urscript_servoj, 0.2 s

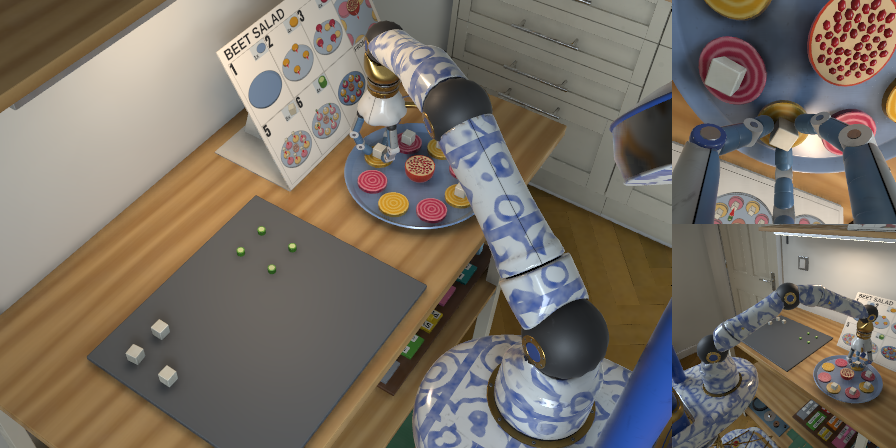R joints 26 55 -16 60 14 67 -132, 559 -340 34, -1 0 -100, 0 100 0, 26, tips 0 -20 146, 18 10 146, -19 11 146. Torso joints 520. Base. Camera -30 672 1127, 38 -55 -75, -82 -57 0
servoj([0.4621, 0.9671, -0.2781, 1.0447, 0.2462, 1.1660, -2.2960])
rq_move(209)
set_thumb([0.000, -0.020, 0.146])
set_index([0.018, 0.010, 0.146])
set_middle([-0.019, 0.011, 0.146])
set_torso([0.520])
set_base([0.000, 0.000, 0.0000])

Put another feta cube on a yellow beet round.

servoj([0.4598, 0.9494, -0.2789, 1.0382, 0.2412, 1.1888, -2.2908])
rq_move(181)
set_thumb([0.000, -0.029, 0.146])
set_index([0.026, 0.015, 0.146])
set_middle([-0.026, 0.015, 0.146])
set_base([0.000, 0.000, -0.0005])
